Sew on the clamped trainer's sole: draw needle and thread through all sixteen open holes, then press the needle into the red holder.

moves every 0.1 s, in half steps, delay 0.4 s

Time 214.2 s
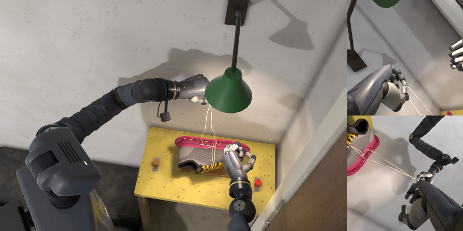C556 R561750383564512576423500564007t517531606i518563608m507544574r490540566l479539560e533737254 L536738421563577511424564487000t516458607i520450608m507455564r490458557l478459551e454778453

hold
hold
hold
hold
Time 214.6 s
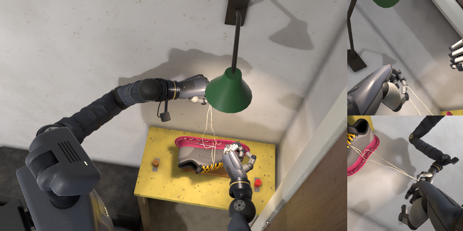C556 R561750383564512576423500564007t517531606i518563608m507544574r490540566l479539560e533737254 L536738421563577511424564487000t516458607i520450608m507455564r490458557l478459551e454778453

hold
hold
hold
hold
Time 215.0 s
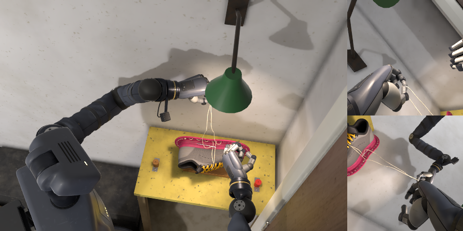C556 R561750383564512576423500564007t517531606i518563608m507544574r490540566l479539560e533737254 L536738421563577511424564487000t516458607i520450608m507455564r490458557l478459551e454778453

hold
hold
hold
hold
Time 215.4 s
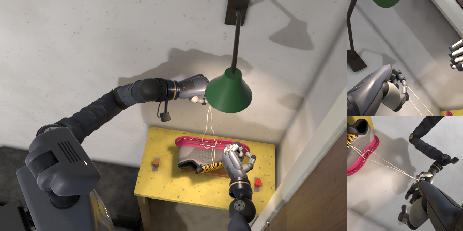C556 R561750383564512576423500564007t517531606i518563608m507544574r490540566l479539560e533737254 L536738421563577511424564487000t516458607i520450608m507455564r490458557l478459551e454778453

hold
hold
hold
hold
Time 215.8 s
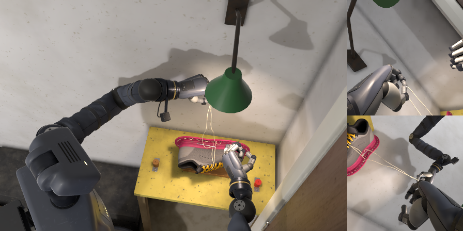C556 R561750383564512576423500564007t517531606i518563608m507544574r490540566l479539560e533737254 L536738421563577511424564487000t516458607i520450608m507455564r490458557l478459551e454778453

hold
hold
L497486498
L495472496
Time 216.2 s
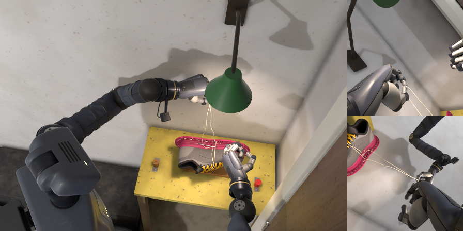C556 R561750383564512576423500564007t517531606i518563608m507544574r490540566l479539560e533737254 L536738421563577511424564487000t516458607i520450608m507455564r490458557l478459551e454778453

L495462496
L495462496
L495460496e512464501
L492458497
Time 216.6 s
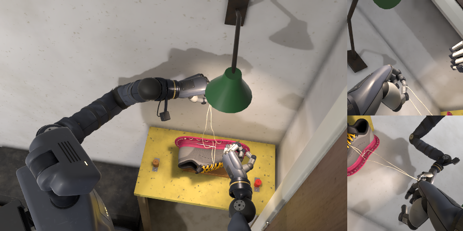C556 R561750383564512576423500564007t517531606i518563608m507544574r490540566l479539560e533737254 L536735421563577511424564487000t516458607i520450608m507455564r490458557l478459551e455776453

L490456497t503493496i501507496m500500499
L489456494t503491495i501507495r500499499
L490454493t503489494i501508494
L492460494t503489493i502509493
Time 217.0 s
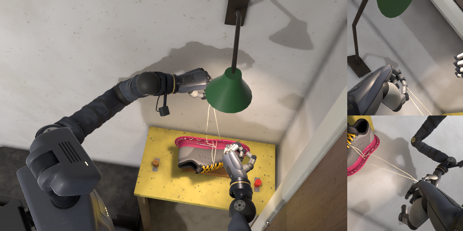C556 R561750383564513576423500564007t517531606i518563608m507544574r490540566l479539560e533737254 L535727420563577511424564487000t516459607i520450608m507455564r490458557l478459551e457769453

L495468496t503488493i502510493
L497474500
L499486502t502495498i500502498m500500502r500501502l500500501
L498494499m500501504r500502504l501501503
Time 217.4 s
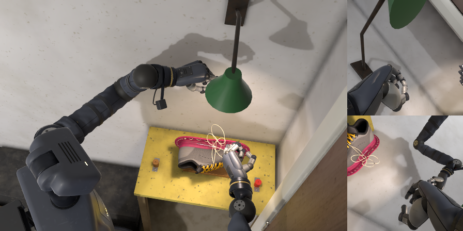C556 R561750383564512576423500564007t517531606i518563608m507544574r490540566l479539560e533737254 L533718419563577511424564487000t516458607i520450608m507455563r490457556l478459551e460762452

L498498499t503494497i501504497m500501505l501501503
Lt502495497i501504497m500500499r500499499l500500499
Lt502498498i501502498m500500499r500499499l500500499
Lm500500501r500500501l500500501
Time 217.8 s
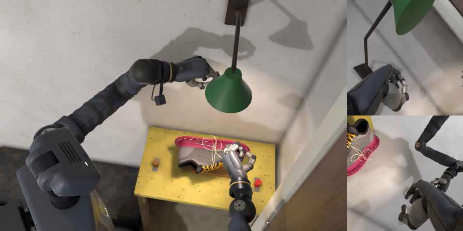C556 R561750383564512576423500564007t517531606i518563608m507544574r490540566l479539560e533737254 L533714419563577511424564487000t516458607i519448608m507456565r490458558l478459553e461759451

Lm500500503r500501503
Lt501497498r500501502
hold
Li500502499
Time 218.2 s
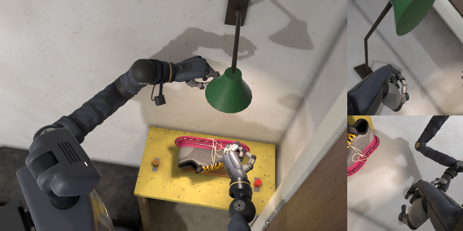C556 R561750383564512576423500564007t517531606i518563608m507544574r490540566l479539560e533737254 L533714419563577511424564487000t516459607i520448608m507456566r490458559l478460553e461759451

hold
Lt501498498
Li500501499
hold
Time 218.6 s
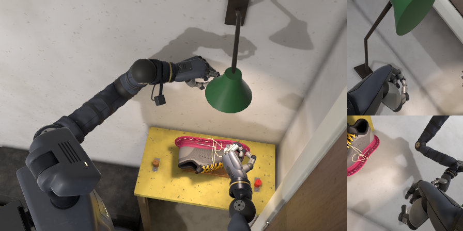C556 R561750383564512576423500564007t517531606i518563608m507544574r490540566l479539560e533737254 L533714419563577511424564487000t516458606i520448608m507456568r490459561l478460555e461759451

hold
hold
hold
hold
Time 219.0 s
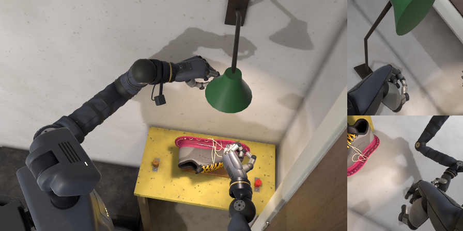C556 R561750383564512576423500564007t517531606i518563608m507544574r490540566l479539560e533737254 L533714419563577511424564487000t516459606i520448607m507456568r490459561l478460555e461759451

Lt501498499
hold
L500508500499498502500t501499499i501500500
L502524501498496503500t501504500i500495501m500501503r500500502l501500502
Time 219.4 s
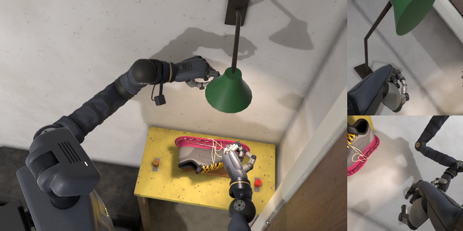C556 R561750383564512576423500564007t517531606i518563608m507544574r490540566l479539560e533737254 L533714419563577511424564487000t516459606i520448607m507456568r490459561l478460555e461759451

L502544504495492506500t501510500i499490500m499501505r500500503l501502503
L504564505493488512500t501512502i498489501m499500506r500499503l501501503
L505580506492484514500t500508500i498493500r500500502l500501503
L505588506492482514500t500503500r500500502
L505590506491482516500
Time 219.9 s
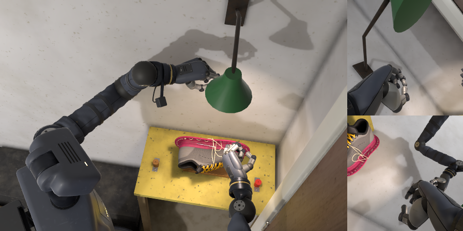C556 R561750383564512576423500564007t517531606i518563608m507544574r490540566l479539560e533737254 L533720419561579512423562484000t517463606i520443608m507457571r490459562l479460556e460761451

L504590508491482516500t500499500r500501501
L504590508491482516500r500501501
L505592506491482516500e491534496
L508590506491482516500e492532494
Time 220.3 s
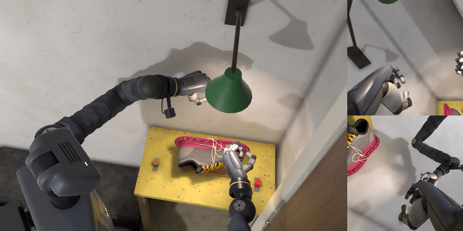C556 R561750383564512576423500564007t517531606i518563608m507544574r490540566l479539560e533737254 L534741421549586513420550468009t517470606i518436608m506456575r490459565l479461559e459770451

L510590510490480517500
L512590511490478520500
L514590511490478520500
L516590512487476520500
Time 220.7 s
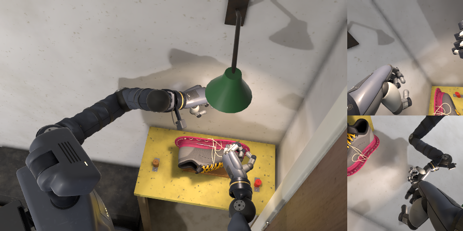C556 R561750383564512576423500564007t517531606i518563608m507544574r490540566l479539560e533737254 L535759422538591513420540456008t517469606i518436608m506456575r490460566l479461559e457779450

L517588510487476520500
L519584512489476522500
L520582513489476522500
L518582513488476519500
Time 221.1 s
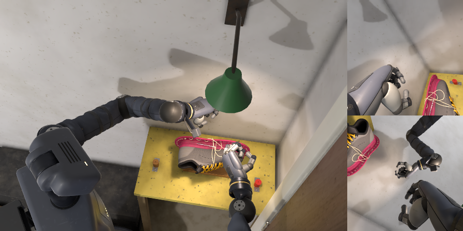C556 R561750383564512576423500564007t517531606i518563608m507544574r490540566l479539560e533737254 L537779425522597510424523439008t517469606i518436608m506456575r490460566l479461559e458787446

L514580511491480516500e504518481
L510568507494486511500e500516487
L504548505496494505500e495514494
L500530503
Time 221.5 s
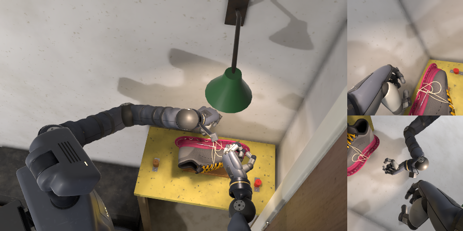C556 R561750383564512576423500564007t517531606i518563608m507544574r490540566l479539560e533737254 L541797427505600503434506425008t517469606i518436608m506456575r490460566l479461559e460792440

L499512502500500500500
L498504499
hold
hold
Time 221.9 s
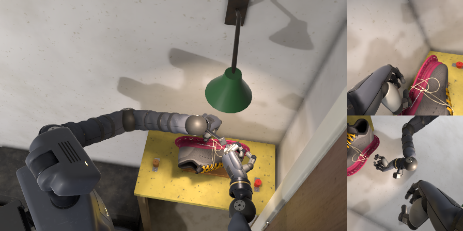C556 R561750383564512576423500564007t517531606i518563608m507544574r490540566l479539560e533737254 L542809428500600500439500421008t517469606i518436608m506456575r490460566l479461559e460795438

hold
L499506502499492492500
L499516502496486485500
L498520499494484481500
L498520499496484479500
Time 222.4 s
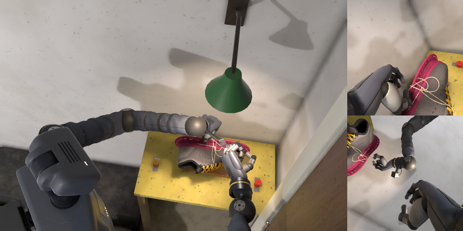C556 R561750383564512576423500564007t517531606i518563608m507544574r490540566l479539560e533737254 L542809428500600500439500421008t517469606i518436608m506456575r490460566l479461559e459795438

L500520500496488485500
L502520501498492493500
L503516500
L503512500
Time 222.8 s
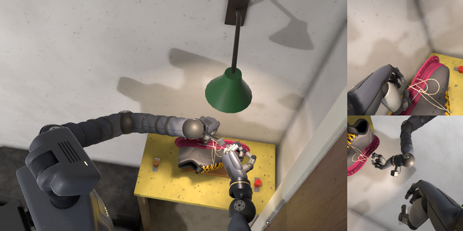C556 R561750383564512576423500564007t517531606i518563608m507544574r490540566l479539560e533737254 L542813428511599498447504415008t517469606i518436608m506456575r490460566l479461559e455801437

hold
hold
L498500499
hold
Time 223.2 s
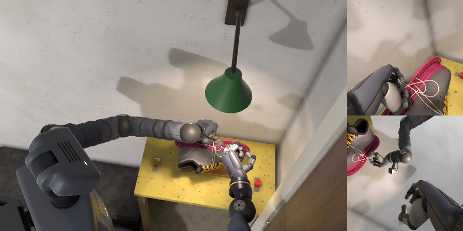C556 R561750383564512576423500564007t517531606i518563608m507544574r490540566l479539560e533737254 L543816428516599497452506413008t517469606i518436608m506456575r490460566l479461559e454803436

hold
L500500500
Lt500496500i500503500
Li500504500
hold
Lt500498500i500504500
Li500504500
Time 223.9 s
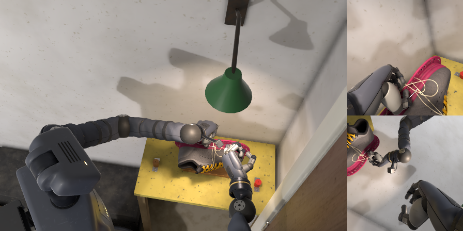C556 R561750383564512576423500564007t517531606i518563608m507544574r490540566l479539560e533737254 L543817428516599497452506413008t517469606i518436608m506456575r490460566l479461559e454803436

Lt500498500i500504500
Li501505500
Lt501498500i501505499
Lt501497500i501506499
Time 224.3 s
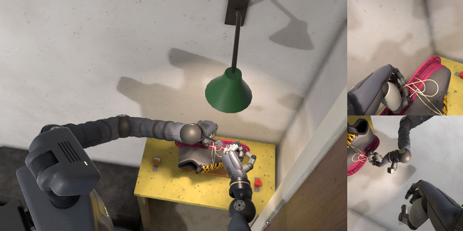C556 R561750383564512576423500564007t517531606i518563608m507544574r490540566l479539560e533737254 L543817428516599497452506413002t517465606i518440608m506456574r490460566l479461559e454803436

Lt500502500i500504499
Lt500499498i500505497m500500499r500500499
Lt501495497i502508495m500500497r500500497l501499498
Lt501492496i502510494
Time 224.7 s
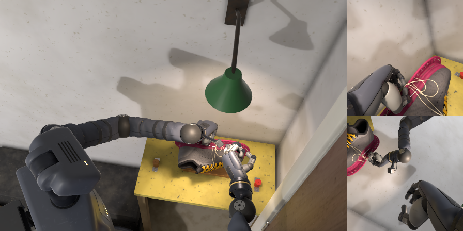C556 R561750383564512576423500564007t517531606i518563608m507544574r490540566l479539560e533737254 L543817428516599497452506413000t518464607i519443610m506456574r490460566l479461559e454803436

Lm500500497r500500497l501500497
Lm500500497r500500497l500500498
Lm500500497r500500497l500500498
Lm500500497r500500497l500500498
Lm500500497r500500497l501499498
hold
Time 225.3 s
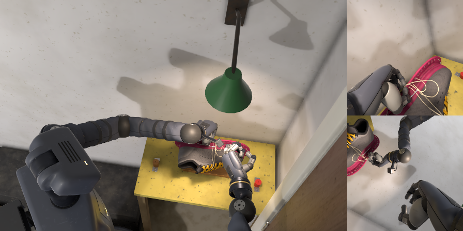C556 R561750383564512576423500564007t517531606i518563608m507544574r490540566l479539560e533737254 L543817429516599497452505412000t518464606i518444609m506456570r490460562l479461556e454803436

Lm500500497r500499497l500499498
hold
Lm500500497l500499498
hold
Lm500499498r499499499l500499499
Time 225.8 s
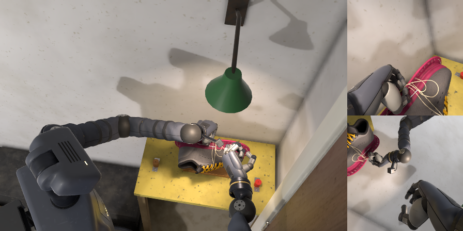C556 R561750383564512576423500564007t517531606i518563608m507544574r490540566l479539560e533737254 L543817429516599497452505412000t518464606i518444609m506456566r490460559l479460554e454803436

L498498499
hold
L498496499
L497494498
L497492498
L497490498
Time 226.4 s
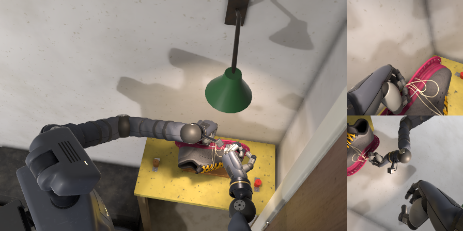C556 R561750383564512576423500564007t517531606i518563608m507544574r490540566l479539560e533737254 L543817429516599497452505412000t518463606i518444609m506455562r490458556l478458551e454803436

L496486495t500497499i502509494r500499500
L497482498i501505498m500500501
L497480500i501506497r500499500
L499488502t500496499
Lt501495498
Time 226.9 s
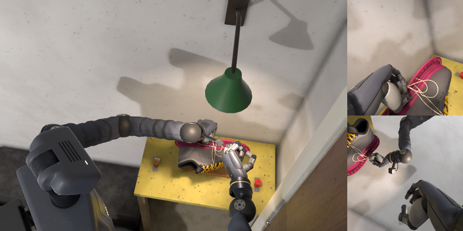C556 R561750383564512576423500564007t517531606i518563608m507544574r490540566l479539560e533737254 L542815428516599497452505413000t518459604i519449606m506455562r490458556l478458551e454803436

hold
hold
L500492497500502500500t501497499i501504497m500500501r500500501l500500501
L499484494500506500500t500504501i500496499m500502504r500501502l500500503
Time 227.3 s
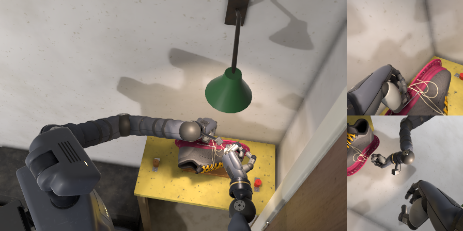C556 R561750383564512576423500564007t517531606i518563608m507544574r490540566l479539560e533737254 L542813428516599497452505413000t518459604i519449607m506455563r490457556l478458551e455802437

L499486494503514500500t500509503i499489501m500502507r500502506l501502504
L501496496506522499500t499511504i498489501m500501506l501503506
L502500497506528499500t500507501i499492501m500500504l501502505
L501502498504534498500m500499505r500500502l500501504
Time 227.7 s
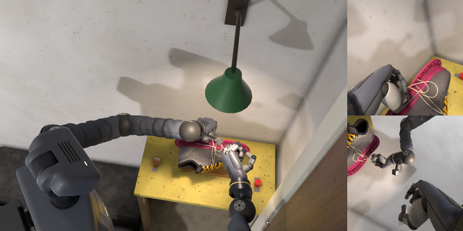C556 R561750383564512576423500564007t517531606i518563608m507544574r490540566l479539560e533737254 L542811428516599497450506414000t518459604i519448607m506456564r490458557l478458552e455801437

L502504497504538498500m500500502r500500502
L502504497506538499500t500499500i500501500m500499503r500500502
L504502498506536499500r500500502
L504502498506536499500r500500502
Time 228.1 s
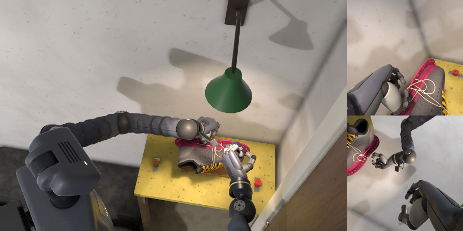C556 R561750383564512576423500564007t517531606i518563608m507544574r490540566l479539560e533737254 L543810427516599498433509426007t518469607i518437608m506457571r490459563l479461558e452801440

L502502497507538498500
L504502495507538498500
L502502497506538499500e482488521
L502502497506538499500
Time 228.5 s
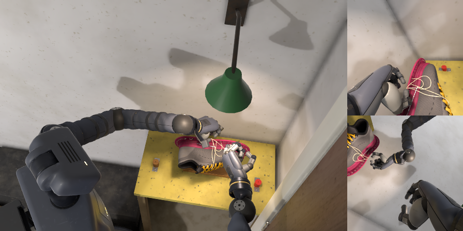C556 R561750383564512576423500564007t517531606i518563608m507544574r490540566l479539560e533737254 L543811426516599497416512448006t518468606i518437608m506456574r490459565l478461560e447801444

L504502498504536498500
L504502495504536498500
L502502497507536498500
L502502497506534499500
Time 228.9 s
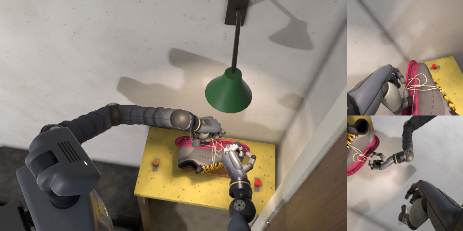C556 R561750383564512576423500564007t517531606i518563608m507544574r490540566l479539560e533737254 L544812425516599498404515475006t518468607i518438608m506456574r490459566l478461560e443799449

L504506498504528498500
L504510498504522498500
L501520498502512501500
L503528500500506500500
